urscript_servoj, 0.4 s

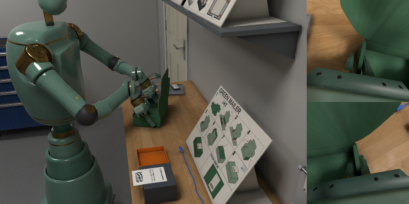R joints 51 22 -71 97 53 -107 -75, 521 -108 25, 52 -14 -85, -12 -99 9, 15. L joints 46 25 -61 97 46 -88 -101, 547 104 31, 57 -8 -82, -13 -99 0, 23. Torso joints 371. Base. Camera 641 -1318 735, -8 89 -44, 100 7 -5
servoj([0.8972, 0.3868, -1.2305, 1.6896, 0.9183, -1.8750, -1.3107]) # right
rq_move(221) # right
servoj([0.8077, 0.4417, -1.0702, 1.6938, 0.8005, -1.5411, -1.7693]) # left
rq_move(201) # left
set_torso([0.371])
set_base([0.000, 0.000, 0.0000])

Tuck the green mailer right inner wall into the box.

servoj([0.8905, 0.3896, -1.2522, 1.7094, 0.8620, -1.8951, -1.2848]) # right
rq_move(227) # right
servoj([0.8078, 0.4405, -1.0710, 1.6901, 0.7999, -1.5387, -1.7709]) # left
set_base([0.000, 0.000, -0.0002])
